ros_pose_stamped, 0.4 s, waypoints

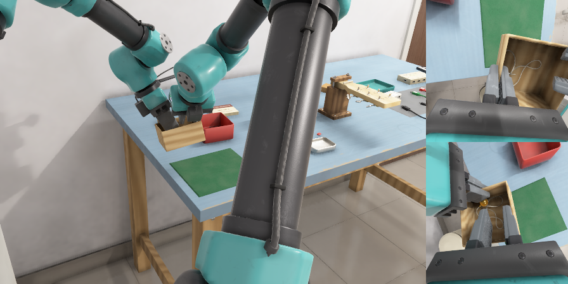R 638 -7 965, 57 27 -78, 44 -90 1, 21. L 675 50 913, 4 -50 -87, -85 -47 23, 2. Camera -230 -230 1365, 87 16 -47, 19 -98 3
right_pose: {position: {x: 0.6383, y: -0.0073, z: 0.9647}, orientation: {x: -0.918, y: -0.215, z: -0.324, w: 0.072}}
right_gripper: {position: 0.0207}
left_pose: {position: {x: 0.6746, y: 0.0495, z: 0.9132}, orientation: {x: 0.844, y: -0.469, z: 0.143, w: 0.216}}
left_gripper: {position: 0.0021}

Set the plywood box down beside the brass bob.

right_pose: {position: {x: 0.5831, y: -0.0443, z: 0.9987}, orientation: {x: -0.921, y: -0.210, z: -0.319, w: 0.071}}
right_gripper: {position: 0.0258}
left_pose: {position: {x: 0.6799, y: 0.0300, z: 0.8956}, orientation: {x: 0.844, y: -0.469, z: 0.143, w: 0.216}}
left_gripper: {position: 0.0000}
